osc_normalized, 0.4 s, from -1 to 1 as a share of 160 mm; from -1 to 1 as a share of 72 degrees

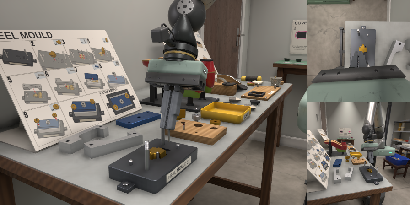R 458 -297 887, 41 4 -91, 10 -100 0, 3. Camera 919 -36 1060, -82 -52 -24, -54 84 -1

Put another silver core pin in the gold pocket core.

[0.049, 0.004, -0.065, 0.000, 0.000, 0.000, 1.00]
